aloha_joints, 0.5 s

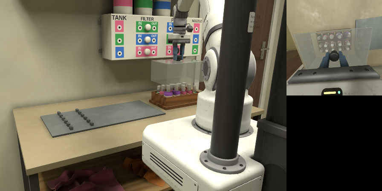R joints 27 37 76 0 67 -26, 618 -284 244, -1 0 -100, 1 100 0, 29. Torso joints 496. Base. Camera -368 515 382, 83 -50 -26, -51 -86 2
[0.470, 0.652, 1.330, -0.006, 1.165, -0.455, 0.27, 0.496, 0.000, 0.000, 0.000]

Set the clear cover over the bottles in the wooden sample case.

[0.469, 0.703, 1.397, -0.006, 1.047, -0.454, 0.01, 0.496, 0.000, 0.000, 0.000]
